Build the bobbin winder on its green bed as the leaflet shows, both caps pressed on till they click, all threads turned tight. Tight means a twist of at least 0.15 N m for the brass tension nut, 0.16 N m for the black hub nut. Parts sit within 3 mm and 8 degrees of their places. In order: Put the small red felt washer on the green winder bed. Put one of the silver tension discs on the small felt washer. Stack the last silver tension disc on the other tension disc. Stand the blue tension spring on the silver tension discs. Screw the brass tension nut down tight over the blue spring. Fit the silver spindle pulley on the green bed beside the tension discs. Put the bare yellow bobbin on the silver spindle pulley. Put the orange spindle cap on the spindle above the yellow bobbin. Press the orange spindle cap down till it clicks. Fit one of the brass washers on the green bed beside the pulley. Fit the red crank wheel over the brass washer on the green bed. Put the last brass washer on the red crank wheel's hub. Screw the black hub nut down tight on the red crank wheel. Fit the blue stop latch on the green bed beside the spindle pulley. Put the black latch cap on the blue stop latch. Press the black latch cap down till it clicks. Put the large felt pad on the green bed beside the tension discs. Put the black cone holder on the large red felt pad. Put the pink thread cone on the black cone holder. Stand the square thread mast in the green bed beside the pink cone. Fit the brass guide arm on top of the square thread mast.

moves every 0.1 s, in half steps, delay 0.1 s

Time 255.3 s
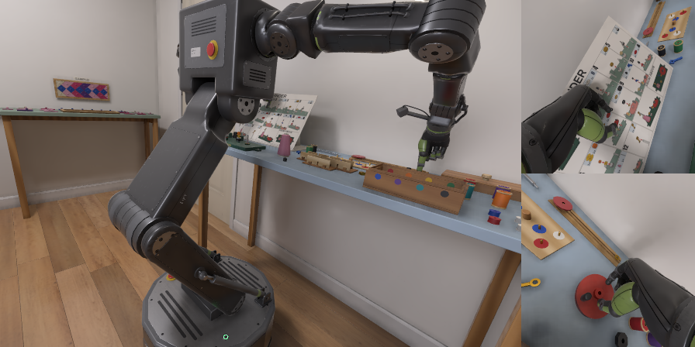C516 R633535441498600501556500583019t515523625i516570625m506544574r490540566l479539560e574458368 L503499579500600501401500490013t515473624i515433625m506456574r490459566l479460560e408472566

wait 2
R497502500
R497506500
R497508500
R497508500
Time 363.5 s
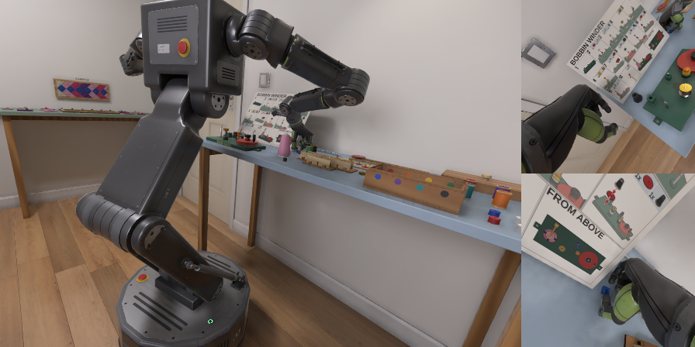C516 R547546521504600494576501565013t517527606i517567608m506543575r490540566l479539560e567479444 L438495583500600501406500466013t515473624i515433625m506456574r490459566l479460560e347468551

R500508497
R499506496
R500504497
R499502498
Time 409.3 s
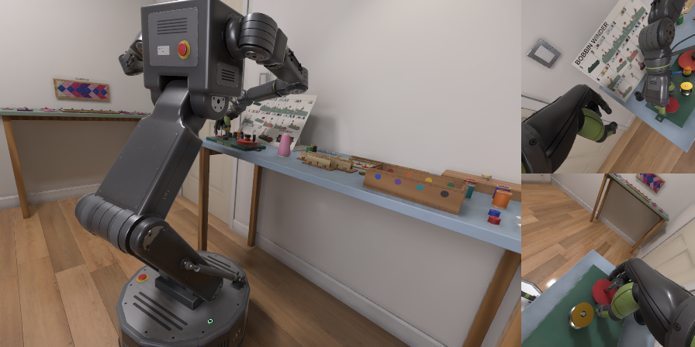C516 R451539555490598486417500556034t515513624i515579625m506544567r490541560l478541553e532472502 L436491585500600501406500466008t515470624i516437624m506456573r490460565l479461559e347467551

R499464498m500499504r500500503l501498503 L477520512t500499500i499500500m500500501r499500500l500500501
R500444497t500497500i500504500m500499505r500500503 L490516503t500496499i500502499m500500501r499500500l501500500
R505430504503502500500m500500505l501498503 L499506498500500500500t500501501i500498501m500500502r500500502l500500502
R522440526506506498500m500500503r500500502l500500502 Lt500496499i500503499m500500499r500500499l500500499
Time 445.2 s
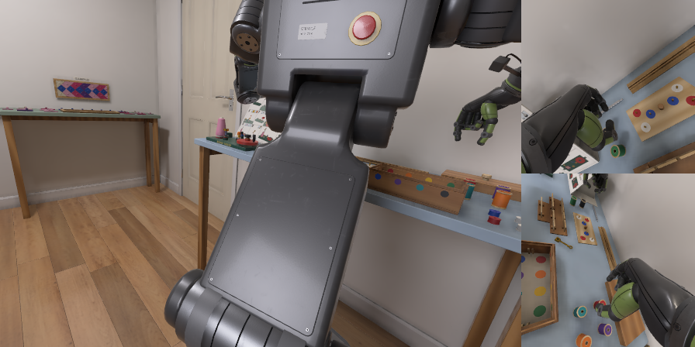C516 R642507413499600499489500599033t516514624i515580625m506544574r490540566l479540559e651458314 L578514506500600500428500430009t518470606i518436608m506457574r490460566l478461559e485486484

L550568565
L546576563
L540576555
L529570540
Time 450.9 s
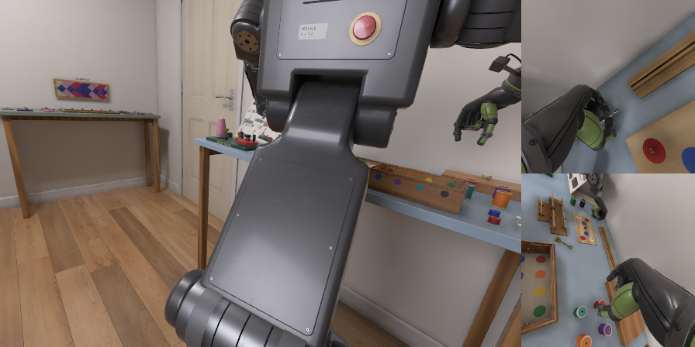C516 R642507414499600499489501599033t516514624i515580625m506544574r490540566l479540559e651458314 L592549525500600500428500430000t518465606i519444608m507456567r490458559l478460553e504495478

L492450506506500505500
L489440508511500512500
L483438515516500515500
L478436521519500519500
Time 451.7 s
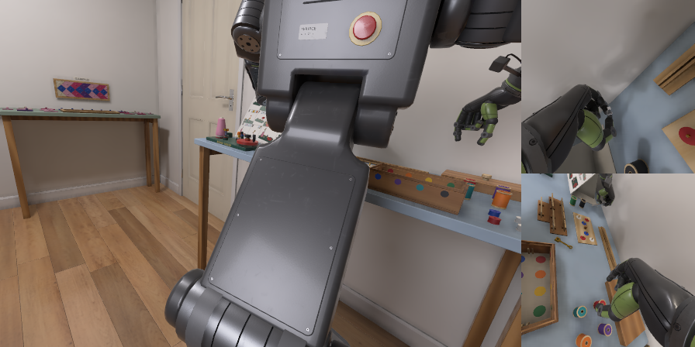C516 R642507413499600499489500599033t516514624i515580625m506544574r490540566l479540559e651458314 L585526533482596519428501430000t518465606i519444608m507456567r490458559l478460553e503485484

L476462522511500512500
L483466515
L489472508
L492478506
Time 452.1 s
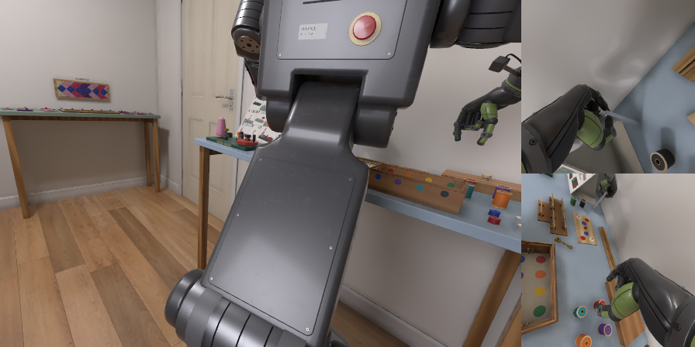C516 R642507414499600499489501599033t516514624i515580625m506544574r490540566l479540559e651458314 L580518538474593527428500430000t518465606i519445608m507456567r490458559l478460553e502480486

L494486502
L497492500
hold
hold
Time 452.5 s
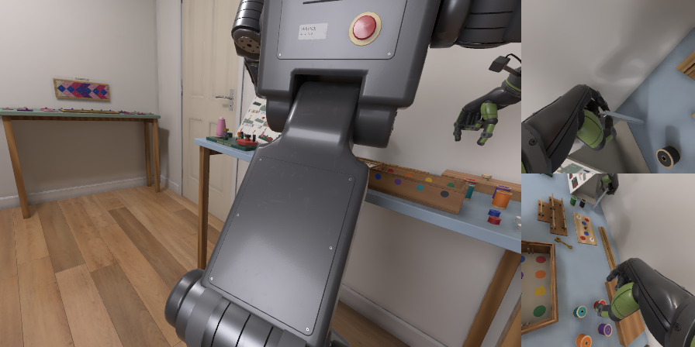C516 R642507414499600499489501599033t516514624i515580625m506544574r490540566l479540559e651458314 L579515539474593527428500430000t518465606i519444608m507456567r490458559l478460553e502479486

hold
Lt501495498i501506497
Lt501492497i501508496m500499498r500499499l500499499
Lr500499498
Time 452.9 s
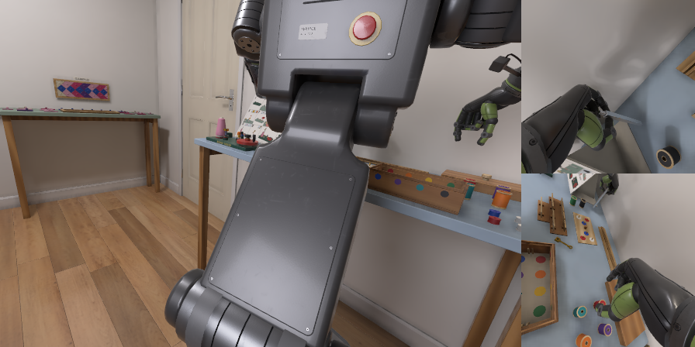C516 R642507413499600499489501599033t516514624i515580625m506544574r490540566l479540559e651458314 L579515539474593527428500430000t518465606i519444608m507456567r490458559l478460553e502479486

Lm500499498r500499498l500499498
Li501508495m500500498r500499498
hold
L497496500
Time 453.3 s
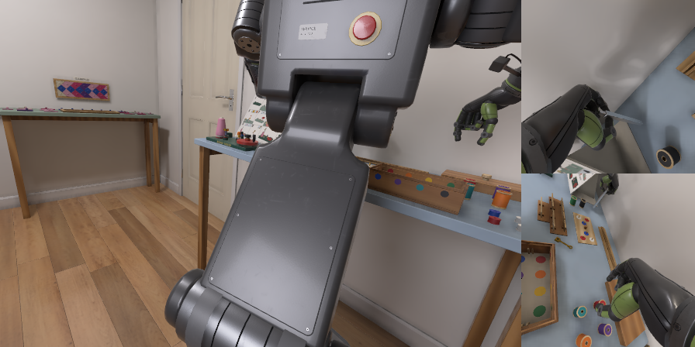C516 R642507413499600499489500599033t516514624i515580625m506544574r490540566l479540559e651458314 L579515539474593527428500430000t518465606i519445608m507455564r490457557l478458551e502479486

L497484500e501486504
L498466497500498500500
L495444489500490497500
L488428479499482498500
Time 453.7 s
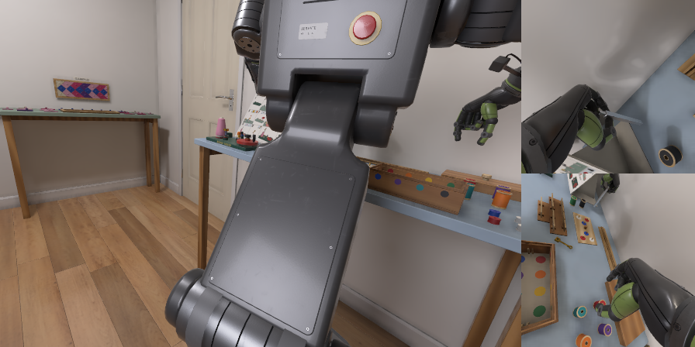C516 R642507414499600499489500599033t516514624i515580625m506544574r490540566l479540559e651457314 L579512539474593527429500430000t518465606i519445608m507456563r490457556l478458551e502477487

L465418469498474497500
L441422459498468497500
L409442460499464496500
L385468465499460496500
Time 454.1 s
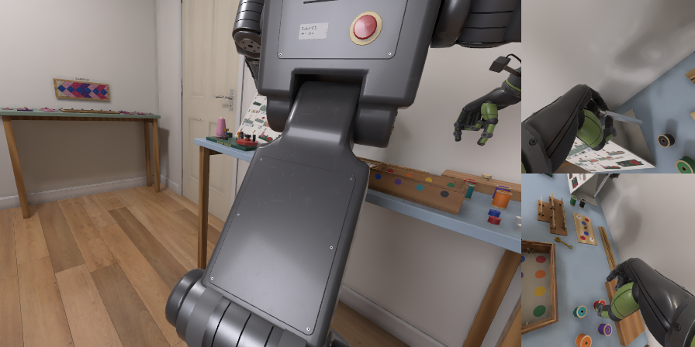C516 R643507413499600499489500599033t516514624i515580625m506544574r490540566l479540559e651457314 L573496532472594521442501418000t518465606i519445608m507456563r490457556l478458551e499472489

L370492481496458495500e418508500
L365504494496456495500e409508494
L361510507499454496500e407506488
L360512518499454496500e407506481
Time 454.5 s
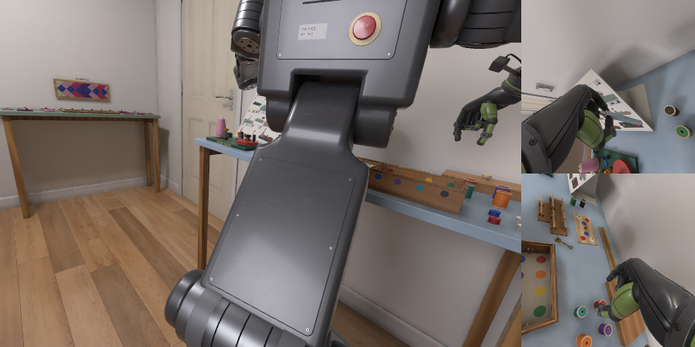C516 R642507413499600499489500599033t516514624i515580625m506544574r490540566l479540559e651458314 L550492527471595513466503406000t518465606i519445608m507456563r490457556l478458551e481474488

L360514528499454496500e409500477
L361512537499454496500
L368510539501454494500
L373512540502454496500
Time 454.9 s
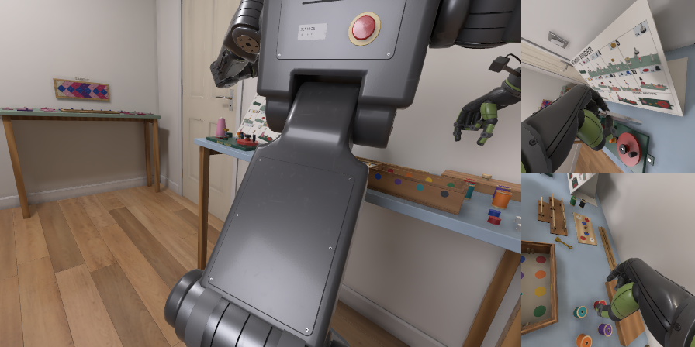C516 R642507414499600499489500599033t516514624i515580625m506544574r490540566l479540559e651458314 L516495532473596502504504400000t518465606i519445608m507456563r490457556l478458551e461474483

L378512546502456496500
L384510555505456496500
L389510561505458496500e475486489
L392512566505460496500
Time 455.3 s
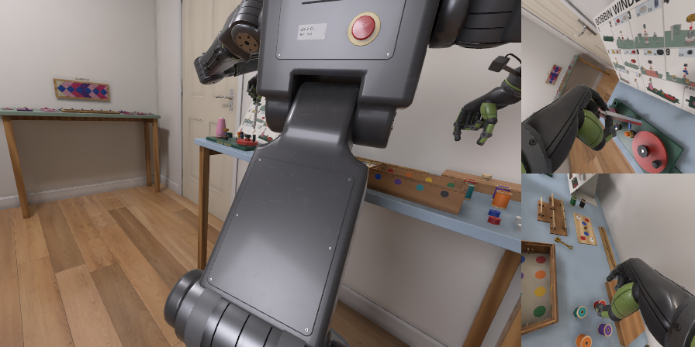C516 R642507414499600499489500599033t516514624i515580625m506544574r490540566l479540559e651458314 L490498542477597496538505408000t518465606i519445608m507456563r490457556l478458551e450472478

L402512566503464498500
L417514563504470499500
L435512557504476499500
L450512546504482499500
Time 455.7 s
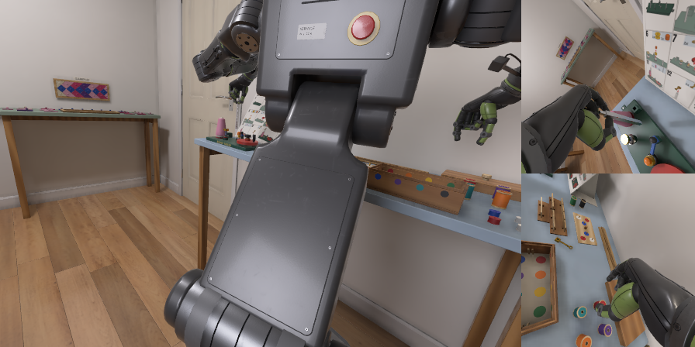C516 R642507414500600499489501599033t516514624i515580625m506544574r490540566l479540559e651458314 L468502556481598492562505422000t518465606i519445608m507456563r490457556l478458551e450471479

L467514533503488500500
L481516519503492500500
L493512507
hold
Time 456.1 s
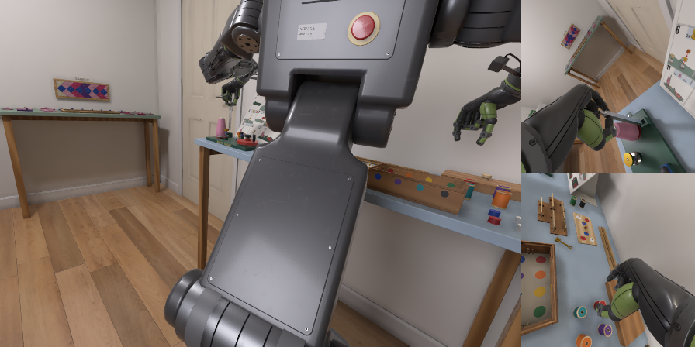C516 R642507414499600499489501599033t516514624i515580625m506544574r490540566l479540559e651458314 L460505564483598491570505429000t518465606i519445608m507456563r490457556l478458551e455471481

L502500499
hold
hold
hold
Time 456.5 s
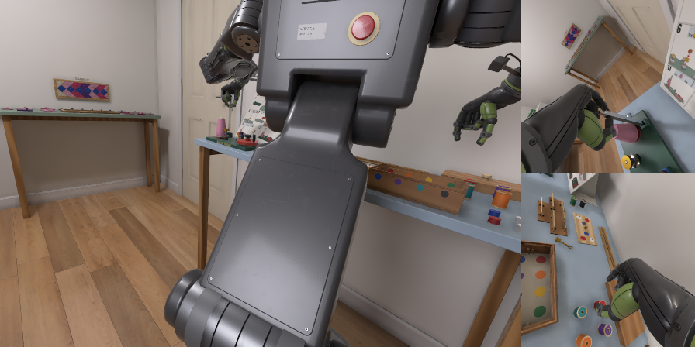C516 R642507414499600499489501599033t516514624i515580625m506544574r490540566l479540559e651458314 L460506565483598492570506429000t518465606i519445608m507456563r490457556l478458551e455471481

hold
L500496497
L502496496
hold
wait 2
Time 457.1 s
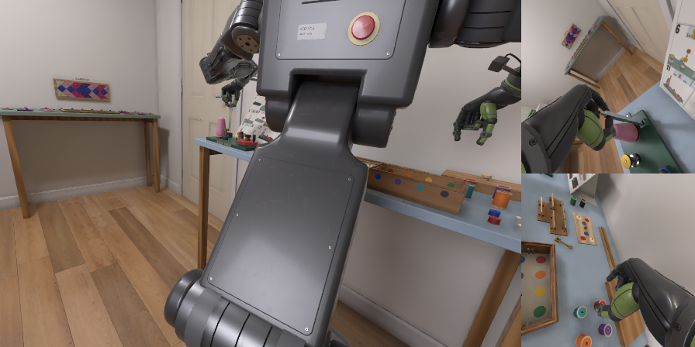C516 R642507414499600499489501599033t516514624i515580625m506544574r490540566l479540559e651458314 L460506565483598492570506429000t518465606i519445608m507456563r490457556l478458551e455471481

L502500499
L502502499
L500504497
L500502497
L499500498
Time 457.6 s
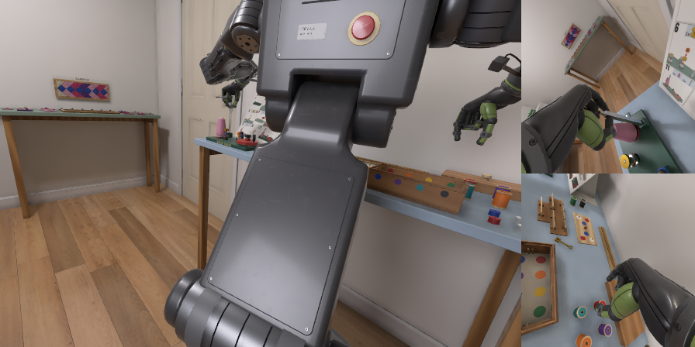C516 R642507414499600499489501599033t516514624i515580625m506544574r490540566l479540559e651458314 L460507565483598492570506429000t518465606i519445608m507456563r490457556l478458551e455472481

hold
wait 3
L500498500
hold
hold
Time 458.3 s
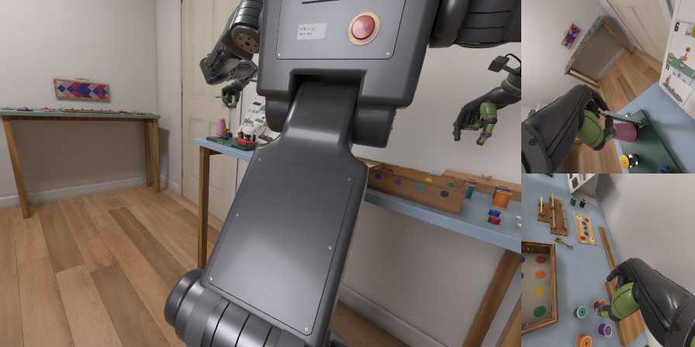C516 R642507414499600499489501599033t516514624i515580625m506544574r490540566l479540559e651458314 L460508565483598492570506429000t518465606i519445608m507456563r490457556l478458551e455472481

L502498499
L500500497
L499500498
L499500498
L499500498
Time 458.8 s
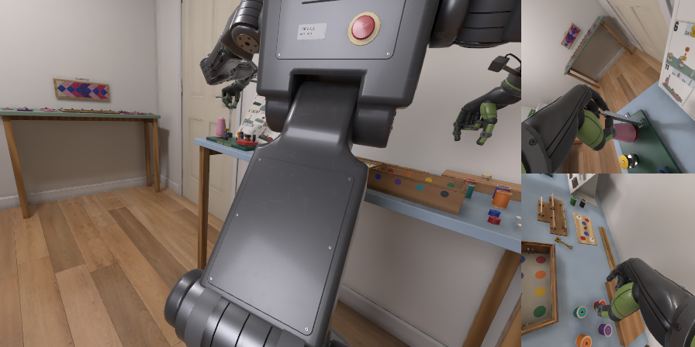C516 R642507414499600499489501599033t516514624i515580625m506544574r490540566l479540559e651458314 L460508565483598492570506429000t518465606i519445608m507456563r490457556l478458551e455472481

L500502497
L500502497
L499502498
L499502498
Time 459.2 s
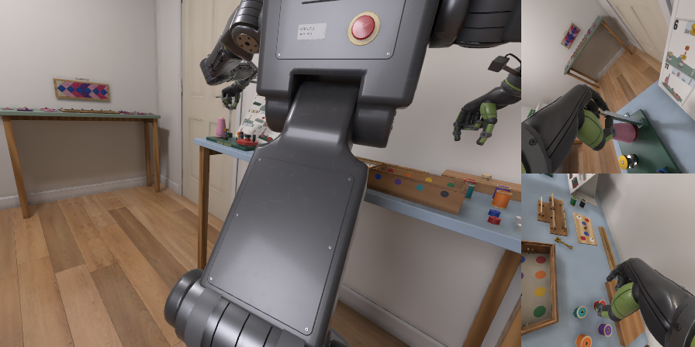C516 R642507414499600499489501599033t516514624i515580625m506544574r490540566l479540559e651458314 L460509565483598492570506429000t518465606i519445608m507456563r490457556l478458551e455472481

L500504497
L502506499
L500508500
L499508498
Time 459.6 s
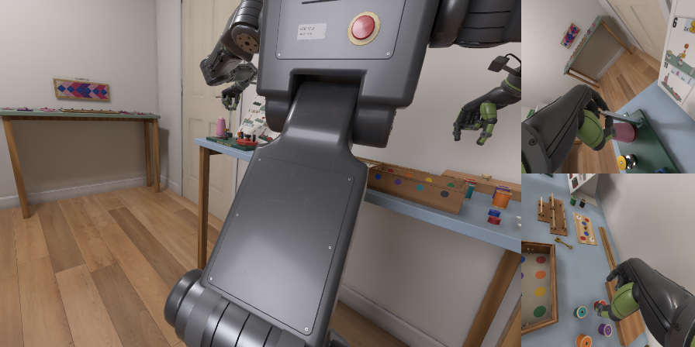C516 R642507414499600499489501599033t516514624i515580625m506544574r490540566l479540559e651458314 L460511565483598492570506429000t518465606i519445608m507456563r490457556l478458551e456473481

L499506496
L500506497
L499506498
L499506498
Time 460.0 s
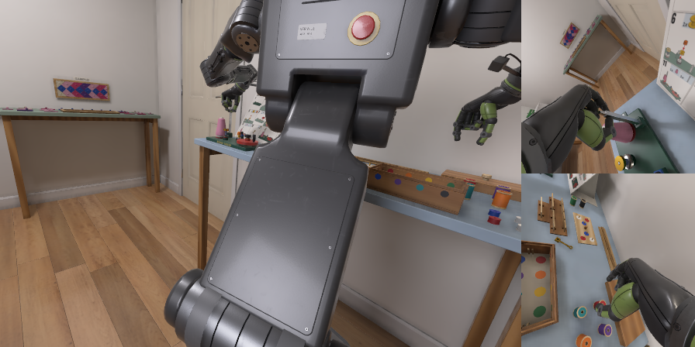C516 R642507414499600499489501599033t516514624i515580625m506544574r490540566l479540559e651458314 L460513565483598492570506429000t518465606i519445608m507456563r490457556l478458551e456474481

L499506498
L499504498
hold
L500498497
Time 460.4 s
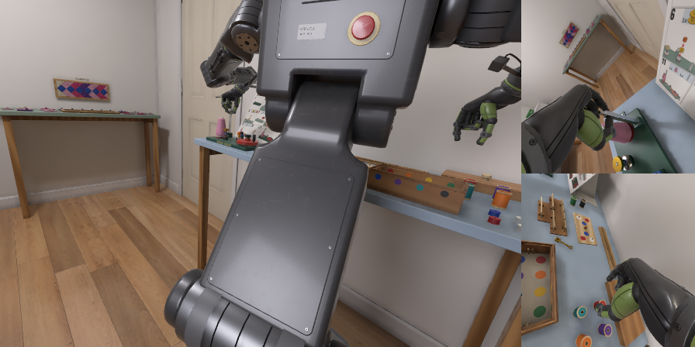C516 R642507414499600499489501599033t516514624i515580625m506544574r490540566l479540559e651458314 L460514565483598492570506429000t518465606i519445608m507456563r490457556l478458551e456474481

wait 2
Lt500494499i501507498m500499500r500500499
L499498498t501500505i499496509m500500501r500501500
Lt500519517i496474518m500501505r500501502l500501501
Lt492538517i495460515m500501508r500501504l500500503
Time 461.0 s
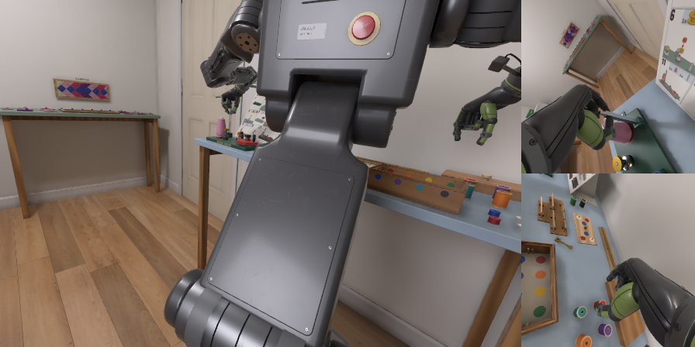C516 R642507414499600499489501599033t516514624i515580625m506544574r490540566l479540559e651457315 L460514565483598492570506429002t518466610i518442615m507455564r490457556l478458551e456474481

Lt499539510i499462505m500501509r500502507l501501503
Lt499527499r500501504l501502506
Lt501513497i501489497
Lr500500502l500501504
